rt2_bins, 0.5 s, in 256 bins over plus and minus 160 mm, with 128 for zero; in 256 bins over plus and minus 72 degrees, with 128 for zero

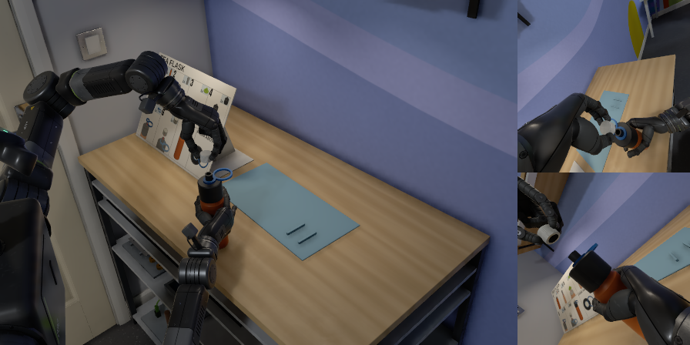R 414 334 116, -17 99 2, 98 16 12, 25, tips 25 39 122, 20 100 125, 3 59 122, -15 65 123, -31 111 98. L 428 298 274, 0 1 -100, -94 35 1, 18, tips 16 -29 124, 24 -62 125, 6 -62 126, -11 -43 56, -22 -42 51. Base. Camera 277 -698 900, 22 79 -57, 95 -31 -6

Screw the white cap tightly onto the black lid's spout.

0 128 128 128 128 128 128 228 128 128 128 128 128 128 128 128 128 128 128 128 128 128 128 128 128 108 128 128 128 246 128 128 128 128 129 128 128 129 128 128 128 128 128 128 128 128 128 128
